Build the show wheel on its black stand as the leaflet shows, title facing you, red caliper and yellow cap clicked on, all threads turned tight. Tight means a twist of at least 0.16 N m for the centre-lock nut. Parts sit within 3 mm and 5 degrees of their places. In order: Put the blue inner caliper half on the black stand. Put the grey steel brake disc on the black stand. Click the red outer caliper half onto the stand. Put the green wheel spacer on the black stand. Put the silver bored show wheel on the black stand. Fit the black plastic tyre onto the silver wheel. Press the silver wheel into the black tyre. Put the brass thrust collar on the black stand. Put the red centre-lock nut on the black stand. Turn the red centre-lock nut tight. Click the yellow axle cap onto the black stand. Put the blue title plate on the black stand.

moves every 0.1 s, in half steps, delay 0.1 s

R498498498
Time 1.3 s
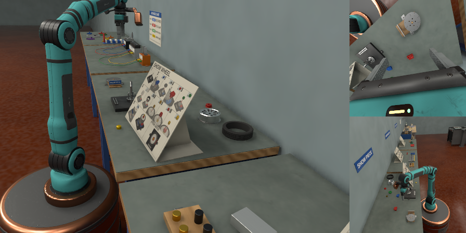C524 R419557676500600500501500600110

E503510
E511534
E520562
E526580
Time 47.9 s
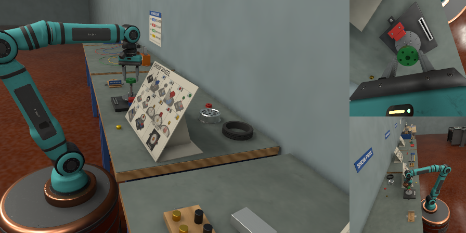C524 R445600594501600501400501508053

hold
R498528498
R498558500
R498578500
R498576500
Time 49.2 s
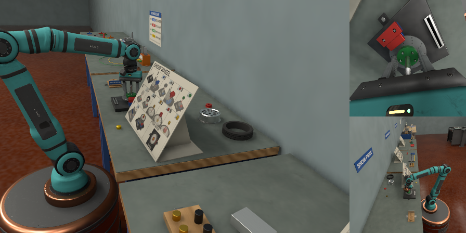C524 R445620594500600501400500508053

R498500500500500500515
hold
R498500500
hold
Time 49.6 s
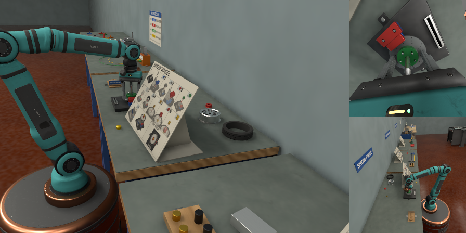C524 R445621594500600501400500508068

R498494500
R498468500
R498438500
R498420500
R498422498
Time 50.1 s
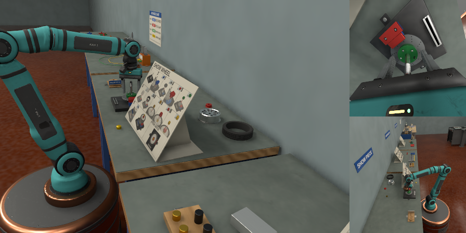C524 R445614594500600501400500508068

R498446498
R498470498
R498488500
hold
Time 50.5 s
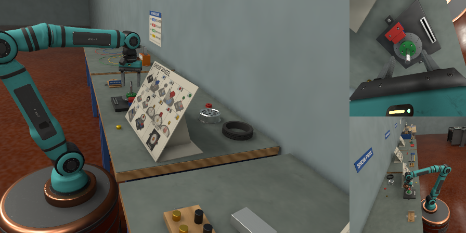C524 R445607594500600501400500508068

hold
hold
B498503497
B494513487
B488528473
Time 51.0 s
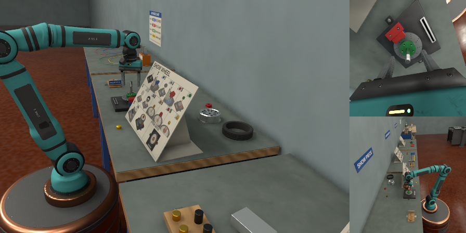C524 R445607594500600501400500509068

B483542459
B479551450
B478555446
B478554447
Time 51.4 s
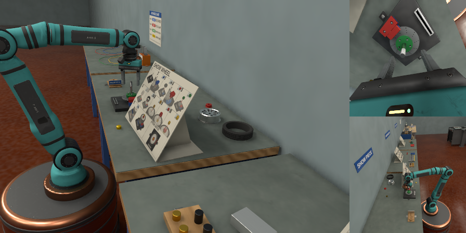C524 R444607601500600501402500521068

B480548452
B484538462
B489525475
B494512488
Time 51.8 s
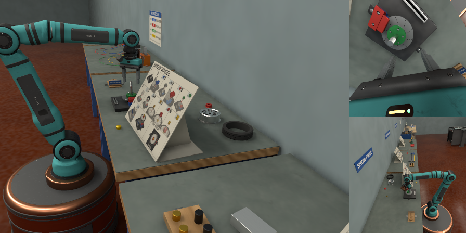C524 R444607608500600500405500532068

B493510489
B486518478
B476531464
B469541453
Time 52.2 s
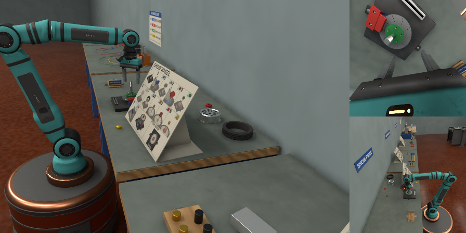C524 R443607609500600501407500536068

B465546446
B465547445
B468543449
B474536458
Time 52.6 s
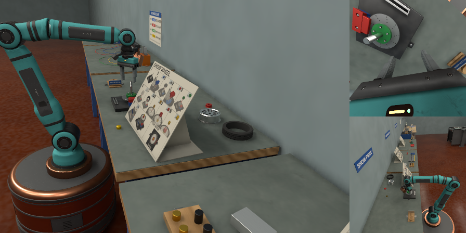C524 R438607616501600500413500550068

B481524471
B491512486
hold
hold
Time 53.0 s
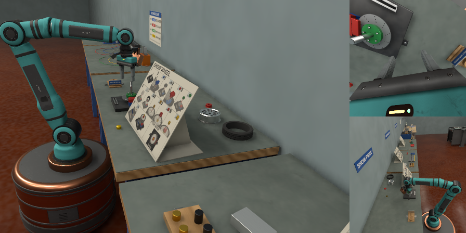C524 R436607621501600500418500557068

hold
hold
R518476487498496501540
R544456472495490503540
